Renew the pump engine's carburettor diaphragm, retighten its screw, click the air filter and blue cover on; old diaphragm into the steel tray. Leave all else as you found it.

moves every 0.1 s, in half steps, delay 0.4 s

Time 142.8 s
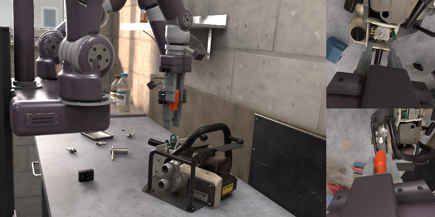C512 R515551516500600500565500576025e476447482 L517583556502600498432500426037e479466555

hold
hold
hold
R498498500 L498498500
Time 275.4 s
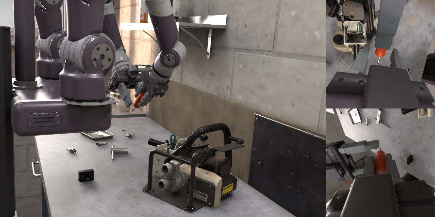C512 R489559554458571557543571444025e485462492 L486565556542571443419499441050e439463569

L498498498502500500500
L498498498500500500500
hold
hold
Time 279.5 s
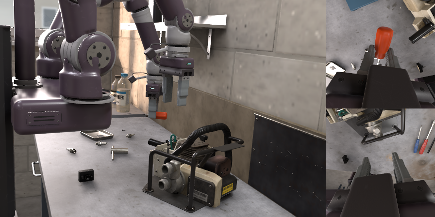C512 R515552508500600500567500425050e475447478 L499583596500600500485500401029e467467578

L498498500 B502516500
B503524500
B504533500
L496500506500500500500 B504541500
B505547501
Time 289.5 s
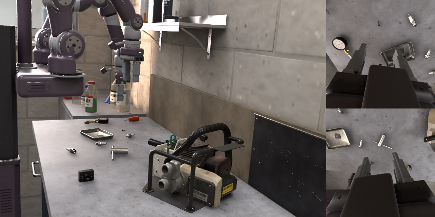C512 R474552618500600500567500426050e434447586 L455587698500600500510500400062e426468682

B468464500
B464460500
B460456499
B458454499
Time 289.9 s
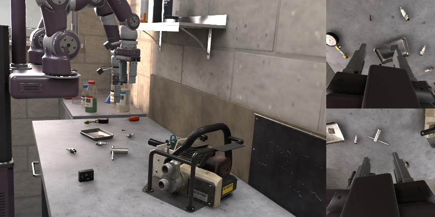C512 R471552605500600500567500426050e430447571 L452587685500600500510500400062e422467668

B456451499
B454449499
B452448499
B452448500
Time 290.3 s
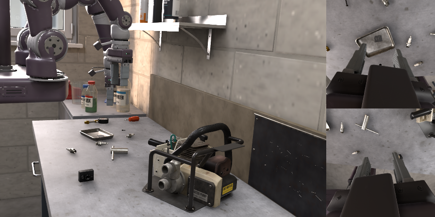C512 R464552581500600500567500426050e423447547 L446587661500600500510500400062e415468643

B453448500
B454449499
B456451499
B458453499
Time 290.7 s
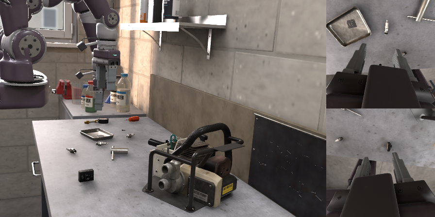C512 R456552551500600500567500425050e415447518 L438587632500600500509500400062e407468614

B460457499
B464461499
B468464500
B472469500
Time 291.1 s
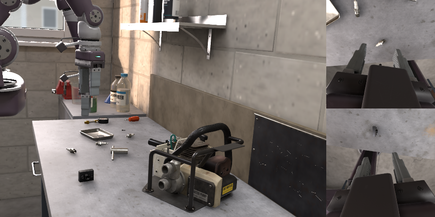C512 R448552523500600500566500425050e407447489 L430587603500600500509500400062e400468586

B477474500
B482480500
B487486500
B492492499
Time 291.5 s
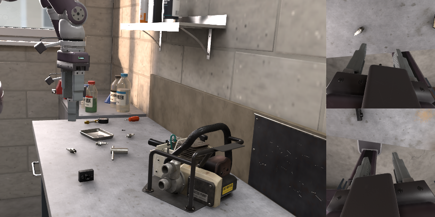C512 R442552500500600500566500425050e401447469 L424587581500600501509500400062e394468565

hold
hold
hold
hold
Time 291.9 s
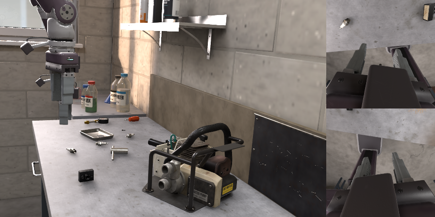C512 R439552490500600500566500425050e399447460 L421587570500600501509501400062e392468557

hold
hold
hold
hold
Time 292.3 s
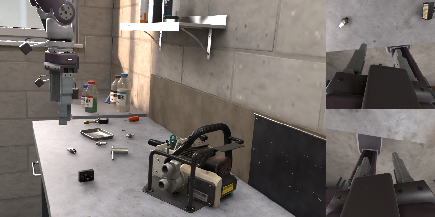C512 R439552490500600500566500425050e398447460 L421587571500600500509500400062e392468556

hold
L506504494500508500500
L516512484500520500500
L530526470500536500500
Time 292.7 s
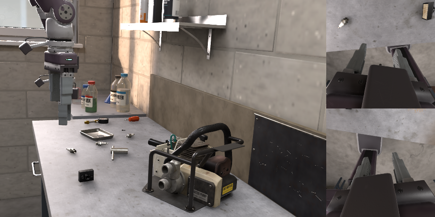C512 R439552490500600500566500425050e398447460 L421587570500600500509500400062e392468556

L542538456500552500500
L550548440500566498500
L555554428498576498500
L555556422498578500500
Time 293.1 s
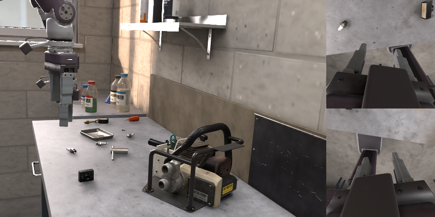C512 R439552490500600500566500425050e398447460 L424589568500600500498500400062e395471555

L553554422500576498500
L551548430500568498500
L546538440498556498500
L534526458498538498500
